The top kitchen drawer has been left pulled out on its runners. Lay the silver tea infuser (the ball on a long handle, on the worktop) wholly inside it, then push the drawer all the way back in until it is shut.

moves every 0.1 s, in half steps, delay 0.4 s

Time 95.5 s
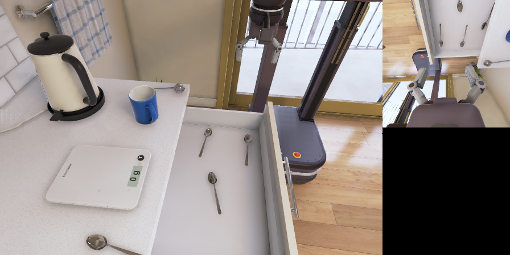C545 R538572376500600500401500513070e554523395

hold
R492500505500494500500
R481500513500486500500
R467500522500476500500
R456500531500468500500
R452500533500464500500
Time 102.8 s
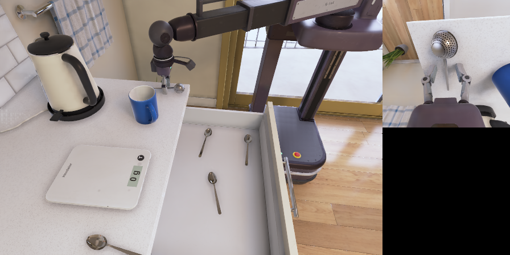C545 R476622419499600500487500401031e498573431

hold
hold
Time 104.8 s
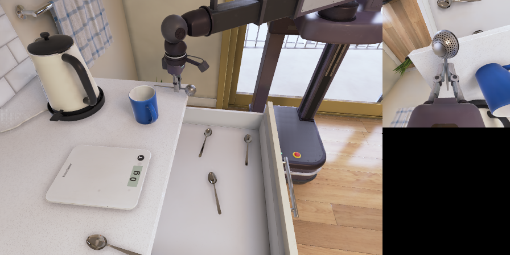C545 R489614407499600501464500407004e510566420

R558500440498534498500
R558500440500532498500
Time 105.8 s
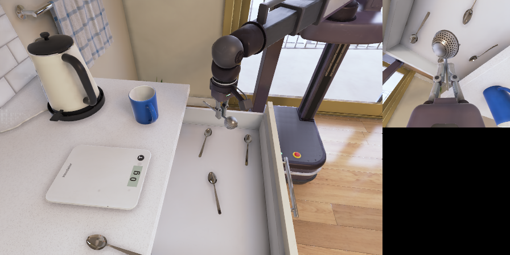C545 R522614373500600501415501448004e539565391

hold
R500500500
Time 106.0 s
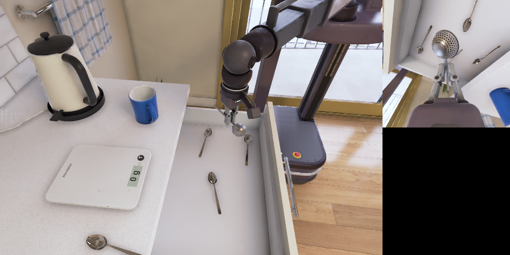C545 R527614367500600501409500458004e543565386

hold
R500506500e498508500
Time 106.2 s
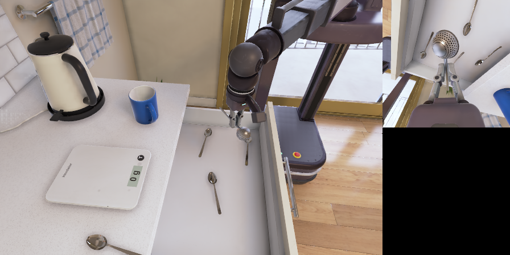C545 R530614365500600500408500462004e545565384

R500518500e500518500
R500530500e498530500
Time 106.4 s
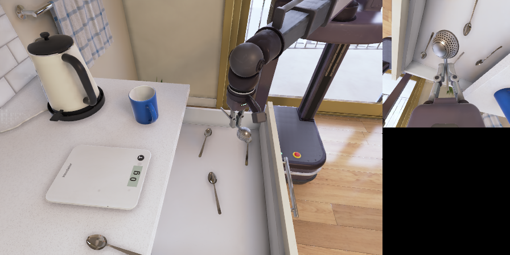C545 R530614365500600500408500462004e546565384

R500540500e498538500
R500550500e500542500
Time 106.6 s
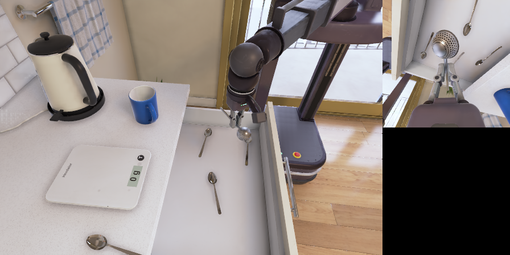C545 R530614365500600500408500462004e545565384

R500558500e500544500
R500554500e500542498
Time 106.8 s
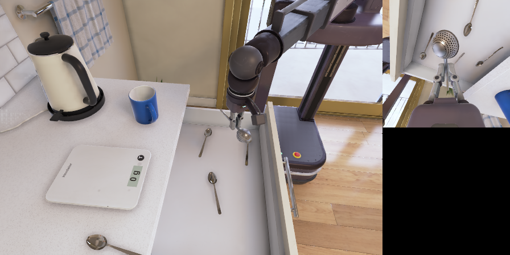C545 R530617365500600500408500462004e545567384

R500556500e500542500
R500558500e498542498
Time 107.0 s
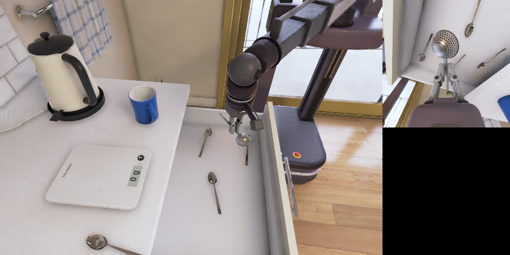C545 R530621365500600500408500462004e545571384

R500556500e498542498
R500554500e498542498
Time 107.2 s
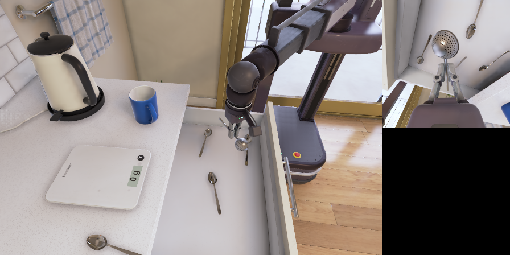C545 R530627365500600500408500462004e545576384

R500556500e498542498
R500556500e498542498
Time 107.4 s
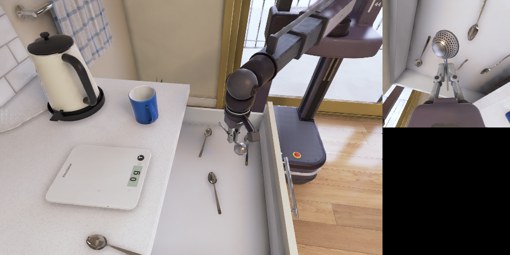C545 R530632365500600500408500462004e545581384

R500556500e500542498
R500556500e500542498
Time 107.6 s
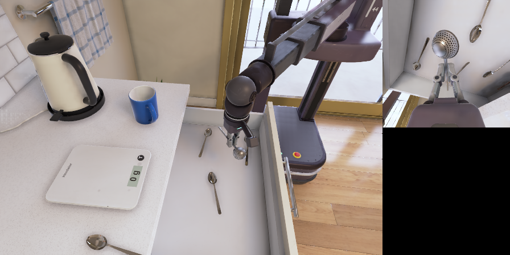C545 R530637365500600500408500462004e545587384

R500556500e500542498
R500554500e498542498
